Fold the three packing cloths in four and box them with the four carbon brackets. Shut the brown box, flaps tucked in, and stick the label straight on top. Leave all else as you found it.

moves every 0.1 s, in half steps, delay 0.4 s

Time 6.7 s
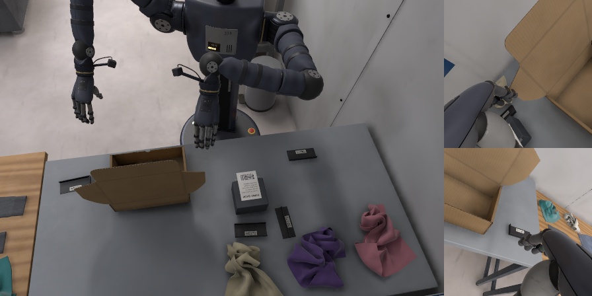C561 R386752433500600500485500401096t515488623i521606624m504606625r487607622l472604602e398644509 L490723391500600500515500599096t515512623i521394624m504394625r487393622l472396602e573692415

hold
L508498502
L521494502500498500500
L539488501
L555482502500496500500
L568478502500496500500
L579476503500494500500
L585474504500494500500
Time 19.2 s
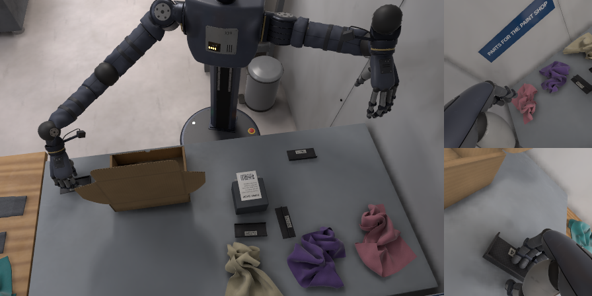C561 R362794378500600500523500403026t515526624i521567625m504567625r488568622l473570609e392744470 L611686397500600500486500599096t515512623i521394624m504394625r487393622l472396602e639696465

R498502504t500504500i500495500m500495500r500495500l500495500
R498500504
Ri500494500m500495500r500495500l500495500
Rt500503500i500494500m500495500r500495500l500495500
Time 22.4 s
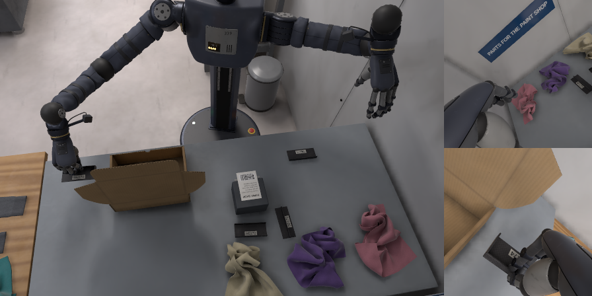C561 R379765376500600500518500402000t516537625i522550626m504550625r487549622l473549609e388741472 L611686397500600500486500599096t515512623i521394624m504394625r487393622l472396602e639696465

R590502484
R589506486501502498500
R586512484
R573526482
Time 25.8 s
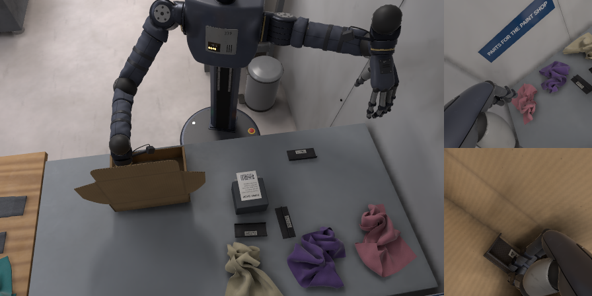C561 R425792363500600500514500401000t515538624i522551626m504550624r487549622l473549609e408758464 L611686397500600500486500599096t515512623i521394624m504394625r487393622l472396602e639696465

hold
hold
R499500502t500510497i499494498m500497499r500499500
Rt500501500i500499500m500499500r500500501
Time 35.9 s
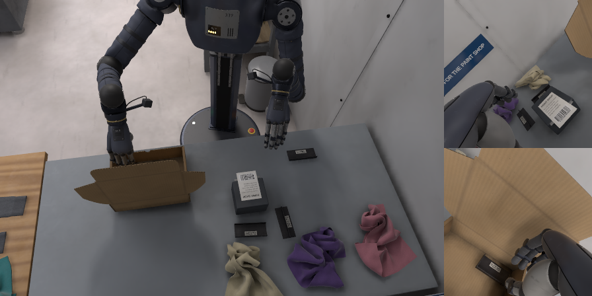C561 R430741376500600500514500401021t515529624i521565625m504565625r487565622l473567609e400731465 L547736397496597474514526596096t515512623i521394624m504394625r487393622l472396602e583761465

B500500445
L497498501 B500500438
R499500502 L497498501500502500500 B500500432
B500500427
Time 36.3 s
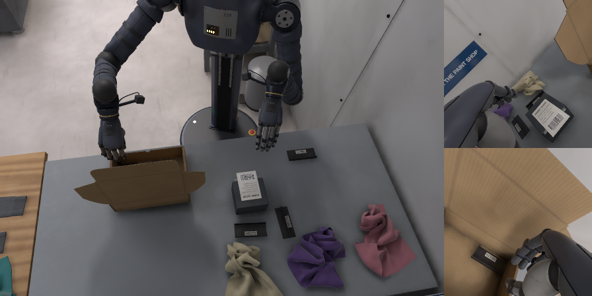C561 R420741382500600500507500400021t515529624i521565625m504565625r487565622l473567609e396731473 L538736394494597475521526594096t515512623i521394624m504394625r487393622l472396602e579761460

R499500502 B500500422
R499498502 B500500419
B500500418
B500500418
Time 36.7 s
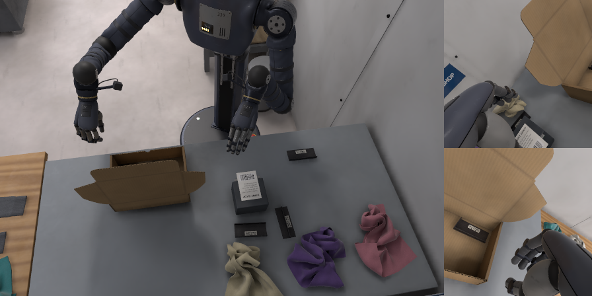C561 R396741400500600500489500401021t515529624i521565625m504565625r487565622l473567609e389731494 L515736391490597476538526589096t515512623i521394624m504394625r487393622l472396602e567761449

B500500420
R500500500 B500500423
B500500427
B500500431
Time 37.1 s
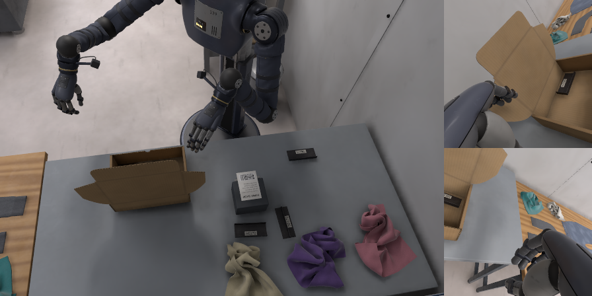C561 R374741426500600500469500405021t515529624i521565625m504565625r487565622l473567609e386731523 L488736393485597479555526579096t515512623i521394624m504394625r487393622l472396602e549761437

B500500438
R503500499 B500500446
L503500499 B500500455
B500500465
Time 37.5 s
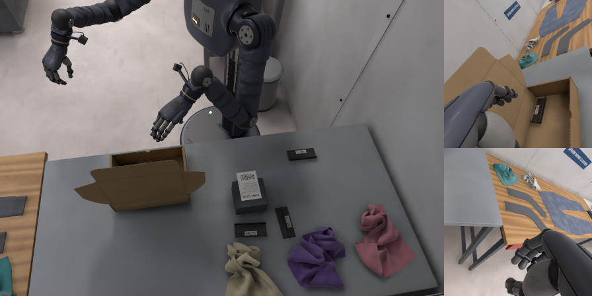C561 R354741465500600500445500416021t515529624i521565625m504565625r487565622l473567609e390731551 L456736403480597483574526562096t515512623i521394624m504394625r487393622l472396602e529761431

R502498496 B500500475
B500500485
R500500496 L504500497500498500500 B498500494
B490500499
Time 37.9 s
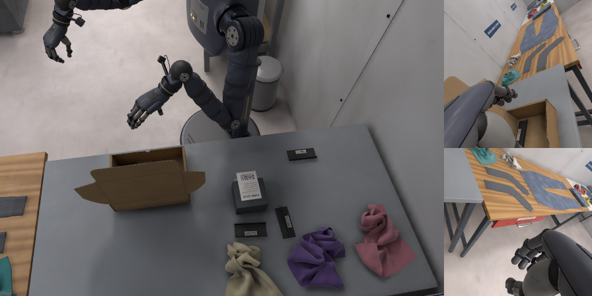C561 R347741489500600500433500425021t515529624i521565625m504565625r487565622l473567609e397731571 L439736413478597486582526550096t515512623i521394624m504394625r487393622l472396602e513761429

L503500499 B477500501
B462500501
B450500501
B443500501
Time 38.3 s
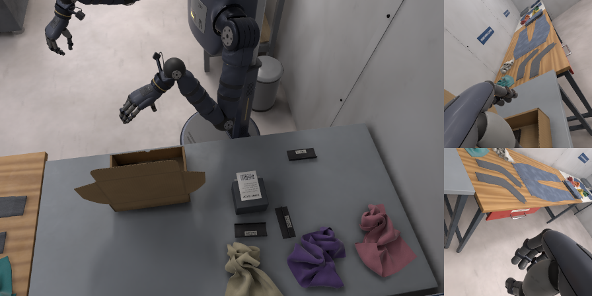C561 R346741500500600500429500430021t515529624i521565625m504565625r487565622l473567609e400731576 L432736418477597488585526545096t515512623i521394624m504394625r487393622l472396602e509761429

B440500501
B441500501
B446500501
B455500500
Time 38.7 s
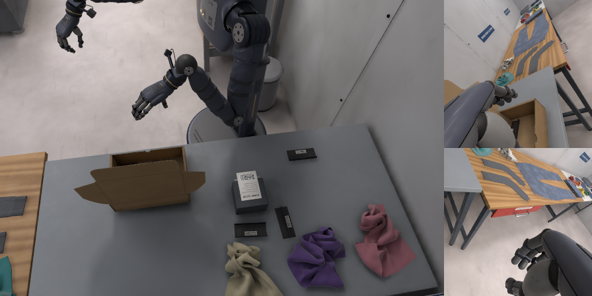C561 R355742504501600501429501430021t515529624i521565625m504565625r487565622l473567609e412731583 L442736422478597488585525546096t515512623i521394624m504394625r487393622l472396602e522761436

B467500500
B481500500
B494500502
B500500507
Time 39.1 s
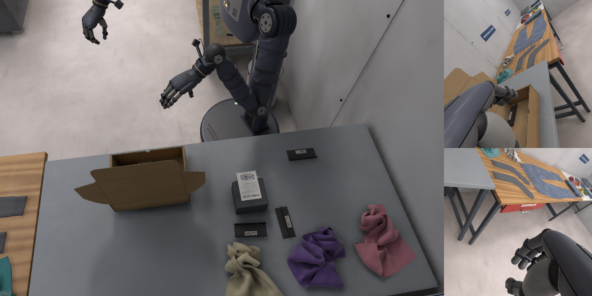C561 R381741517500600500429500430021t515529624i521565625m504565625r487565622l473567609e434731594 L468736436477597488585526546096t515512623i521394624m504394625r487393622l472396602e544761447

B501500516
B500500525
R507494499 B500500534
R505496498500498500500 L507498499 B500500541
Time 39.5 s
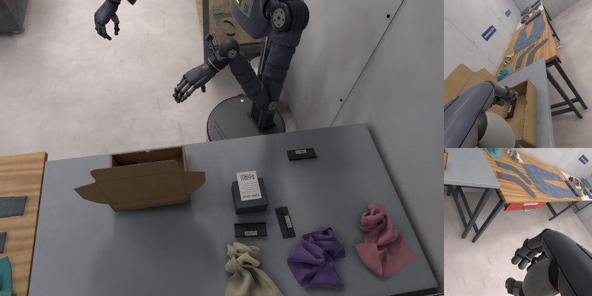C561 R389740522499600500429500430021t515529624i521565625m504565625r487565622l473567609e442731599 L477735440477596487585526546096t515512623i521394624m504394625r487393622l472396602e552761452

R502500496 B500500549
B500500555
B500500562
R503498499 B500500567
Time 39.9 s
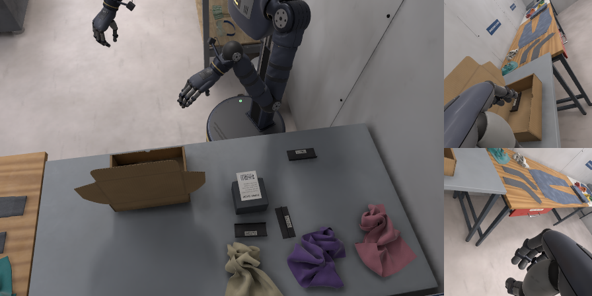C561 R390741511500600500434500425021t515529624i521565625m504565625r487565622l473567609e438731591 L483736435478597486582526552096t515512623i521394624m504394625r487393622l472396602e558761452

B500500572
L503500499 B500500576
B500500580
R501500498 B500500582
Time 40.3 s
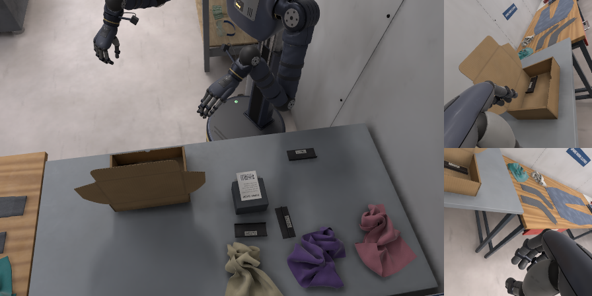C561 R398741485500600500447500415021t515529624i521565625m504565625r487565622l473567609e432730572 L501736425481597483572526564096t515512623i521394624m504394625r487393622l472396602e573761454

B500500584
B500500585
B500500585
B500500584
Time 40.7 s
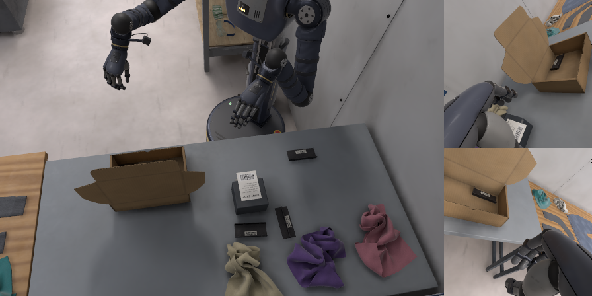C561 R415741452500600500468500405021t515529624i521565625m504565625r487565622l473567609e429730544 L529736416485597479556526578096t515512623i521394624m504394625r487393622l472396602e593761461

B500500582
B500500579
B500500575
R499500502 B500500571
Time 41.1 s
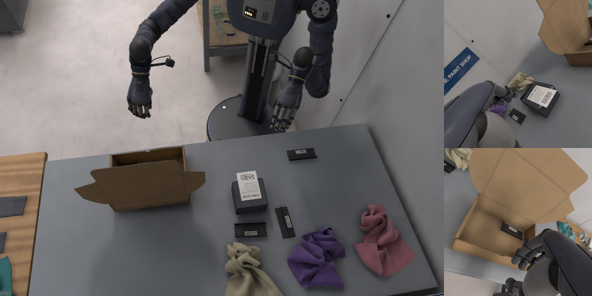C561 R442741420500600500492500400021t515529624i521565625m504565625r487565622l473567609e433730514 L561736415491597476535526590096t515512623i521394624m504394625r487393622l472396602e612761473

B500500566
B500500560
B500500553
R497500501 B500500546
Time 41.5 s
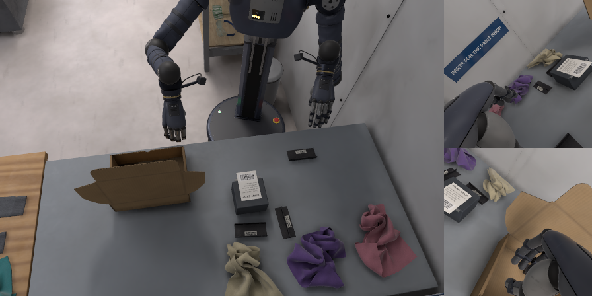C561 R474741398500600500515501401021t515529624i521565625m504565625r487565622l473567609e444730486 L591736420497597474513526596096t515512623i521394624m504394625r487393622l472396602e627761489

B500500539
L497500501 B500500531
R497498501 B500500523
B500500514
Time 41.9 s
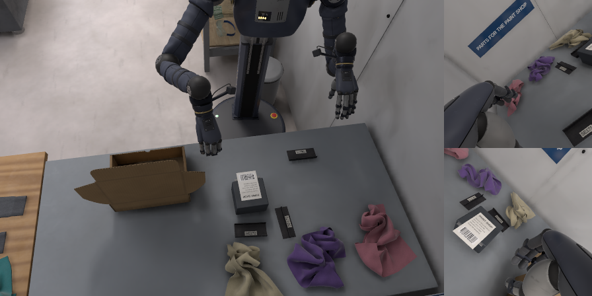C561 R502741386500600500533500406021t515529624i521565625m504565625r487565622l473567609e456730468 L613736429501597474496526597096t515512623i521394624m504394625r487393622l472396602e636761503

R496500500 L496498498 B501500506
B508500501
B521500499
B536500499
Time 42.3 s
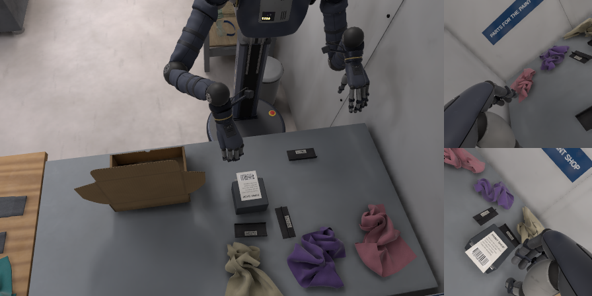C561 R516741382500600500541500409021t515529624i521565625m504565625r487565622l473567609e463730459 L623736435503597474487526596096t515512623i521394624m504394625r487393622l472396602e639761512

B548500500
B556500500
B560500500
B558500500
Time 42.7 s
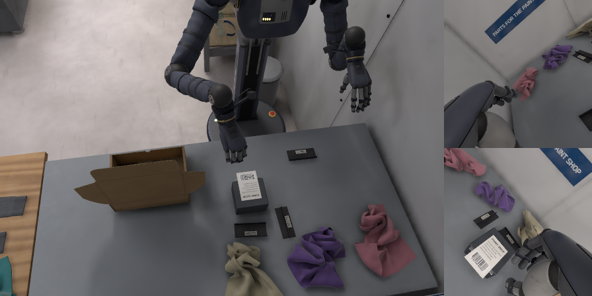C561 R519740379500600500543500410021t515529624i521565625m504565625r487565622l473567609e465730454 L625735434504596474485526595096t515512623i521394624m504394625r487393622l472396602e640761508

B552500500
B542500500
B530500500
B515500500
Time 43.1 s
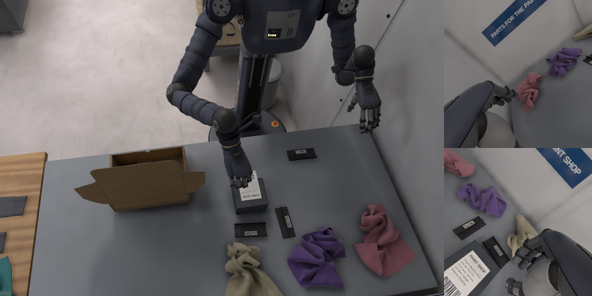C561 R523741355500600500543500410021t515529624i521565625m504565625r487565622l473567609e468730432 L629736410504597475485526596096t515512623i521394624m504394625r487393622l472396602e643761486

hold
hold
hold
hold
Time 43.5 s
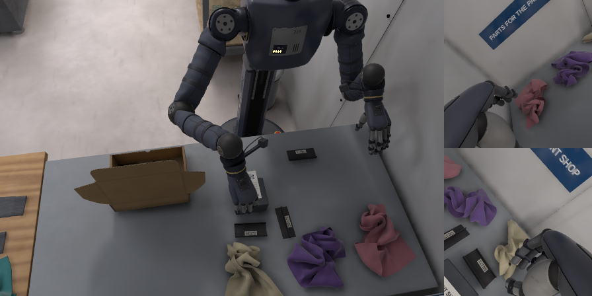C561 R525742336500600501543501410021t515529624i521565625m504565625r487565622l473567609e471730414 L632736391504597475485525596096t515512623i521394624m504394625r487393622l472396602e646761468

hold
R503510495500502500500
R506516496500506500500
R510528494500510500500
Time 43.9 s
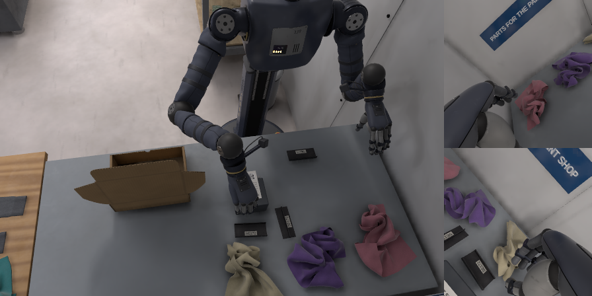C561 R525740337500600500543500410021t515529624i521565625m504565625r487565622l473567609e471730413 L631735392504597474485526595096t515512623i521394624m504394625r487393622l472396602e646761467

R513538486500512500500
R514550480500514500500
R517554479500516500500
R519556480499518502500
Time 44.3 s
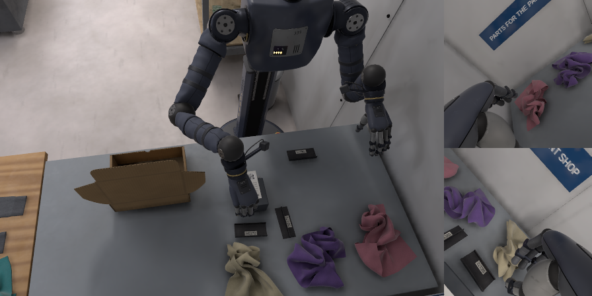C561 R526743336500600500541500409021t515529624i521565625m504565625r487565622l473567609e472731413 L632736391504597475485526596096t515512623i521394624m504394625r487393622l472396602e646761467

R519556480499518502500
R519556480500518500500
R519556480498518499500
R519556480498518499500
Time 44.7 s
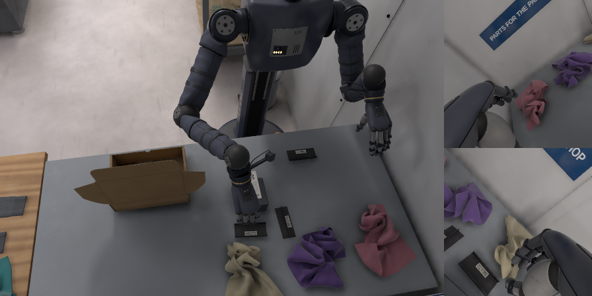C561 R529752332500600501532501405021t515529624i521565625m504565625r487565622l473567609e476735413 L632736391504597475485526596096t515512623i521394624m504394625r487393622l472396602e646761467

R517556479500520500500
R516556481499520502500
R516558486499516502500
R512560488498510499500
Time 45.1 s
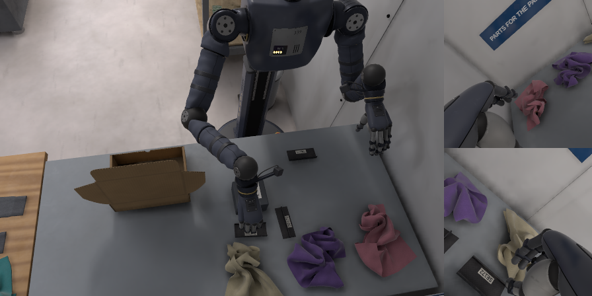C561 R533765328500600501519501402021t515529624i521565625m504565625r487565622l473567609e482739413 L632736391504597474485526595096t515512623i521394624m504394625r487393622l472396602e646761467

R507560490498504499500
R503554495
R500546500
R501536503
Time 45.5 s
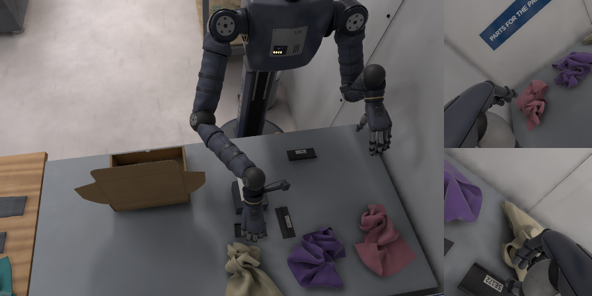C561 R537777324500600501505501400021t515529624i521565625m504565625r487565622l473567609e490741413 L632736391504597475485526595096t515512623i521394624m504394625r487393622l472396602e646761467

R502526501
R500512500
hold
hold
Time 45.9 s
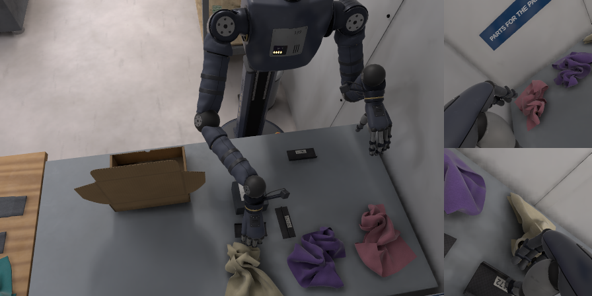C561 R537788322500600501504501400021t515529624i521565625m504565625r487565622l473567609e493744415 L632736391504597475485526595096t515512623i521394624m504394625r487393622l472396602e646761467

hold
hold
R500502500
R500504500
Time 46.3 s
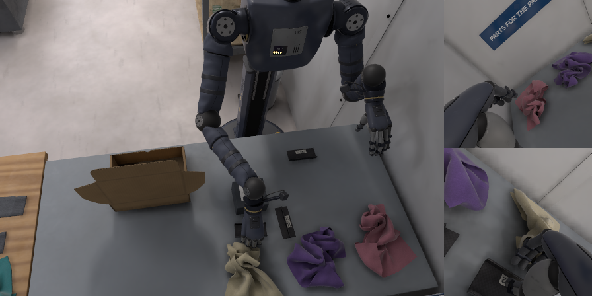C561 R538792322500600500504500400021t515529624i521565625m504565625r487565622l473567609e494745415 L632736391504597475485526595096t515512623i521394624m504394625r487393622l472396602e646761467

R500506500
R500508500
R500508500
R500506500
R500506500
R500506500
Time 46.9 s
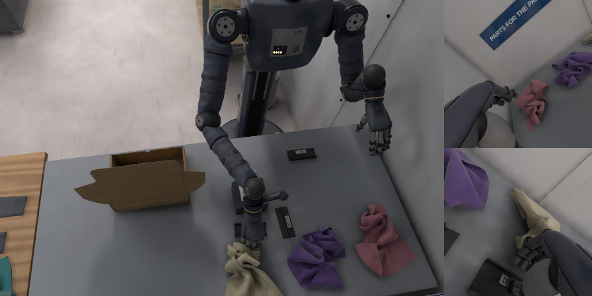C561 R538793322500600500504500400021t515529624i521565625m504565625r487565622l473567609e494745416 L632736391504597475485526595096t515512623i521394624m504394625r487393622l472396602e646761467

R500504500
R499504502
hold
hold
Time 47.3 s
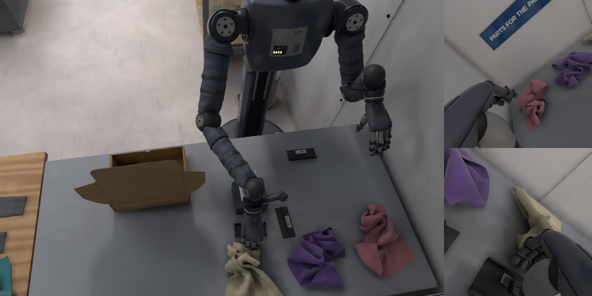C561 R537794322500600500504500400021t515529624i521565625m504565625r487565622l473567609e494745416 L632736391504597475485526595096t515512623i521394624m504394625r487393622l472396602e646761467

Rt500503500i500496500m500496500r500495500l500496500
Rt500504500m500495500l500495500
R500502500t500504500i500495500m500495500r500494500l500495500
Rt500504500i500495500m500495500r500494500l500495500
Rt500504500i500495500m500495500r500494500l500495500
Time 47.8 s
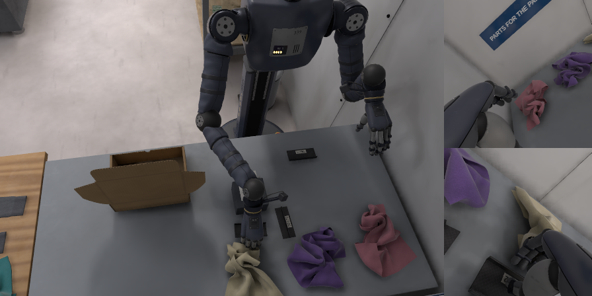C561 R538794322500600500504500400021t515529624i521565625m504565625r487565622l472567609e494745416 L632736391504597474485526595096t515512623i521394624m504394625r487393622l472396602e646761467

Rt500504500i500495500m500495500r500494500l500495500
Rt500505500i500495500m500494500r500494500l500495500
Rt500505500i500495500m500495500r500499500l500495500
Rt500505500i500495500m500499499
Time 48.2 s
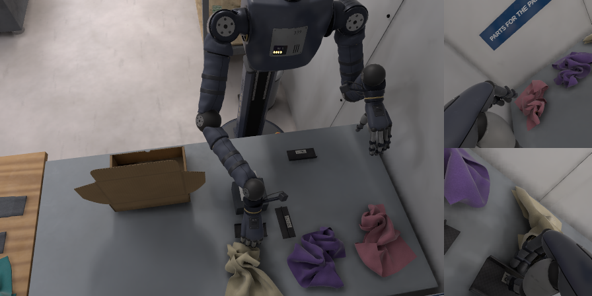C561 R538794322500600500504500400012t515532624i521559625m504559626r487559622l472561609e494745416 L632736391504597474485526595096t515512623i521394624m504394625r487393622l472396602e646761467

Rt500506500
R499504502t500506498i500497498m500497498r500498499l500495500
Rt501512495i500493496m500494498
Rt502519492i499489495m500492498r501497499
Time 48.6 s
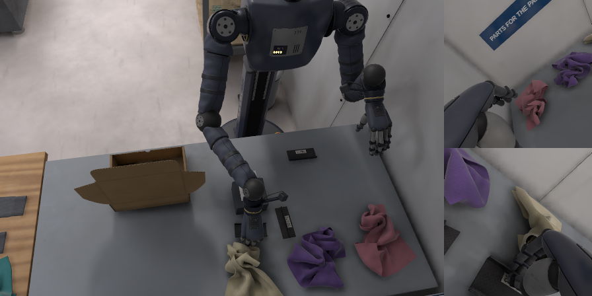C561 R538794322500600500504500400001t515537625i521553626m504553626r487553622l472554609e494745416 L632736391504597474485526595096t515512623i521394624m504394625r487393622l472396602e646761467

Rt502520492m500493497r501497499
R499500502t502519492i499489496
R499490502
R499474502i499489495
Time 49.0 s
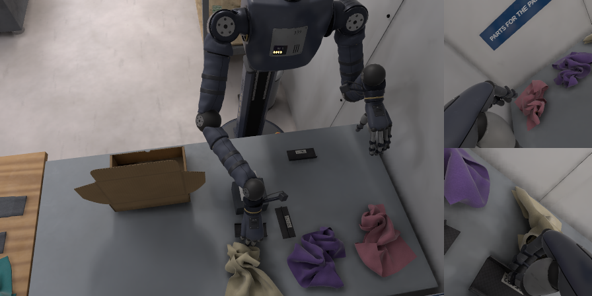C561 R538794322500600500504500400000t515539624i521552625m504552625r487553622l472549609e494745416 L632736391504597474485526595096t515512623i521394624m504394625r487393622l472396602e646761467

R500454504i499488495
R498438508
R498424508e479482488
R499416511
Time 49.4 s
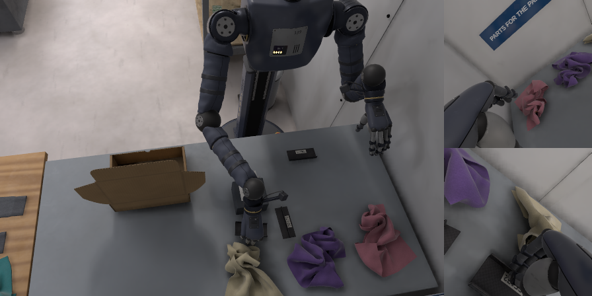C561 R537794323500600500504500400000t515539624i521552626m504551625r488551621l472549609e494745416 L632736391504597475485526595096t515512623i521394624m504394625r487393622l472396602e646761467

R496416522
R492422534
R486434551502498501500
R483452567502496501500
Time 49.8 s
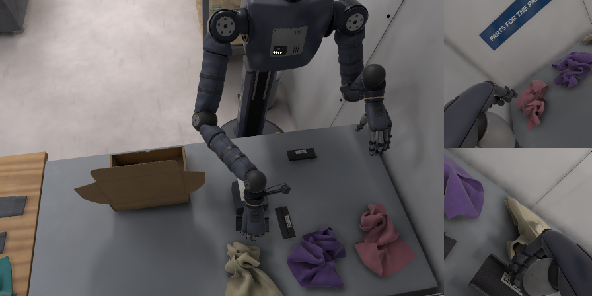C561 R537779324500600500504500400000t516539624i522552626m504551625r488551621l472549609e491743415 L632736391504597475485526595096t515512623i521394624m504394625r487393622l472396602e646761467

R479472579502496501500
R477486584500496500500
R476496586502494501500
R476500586
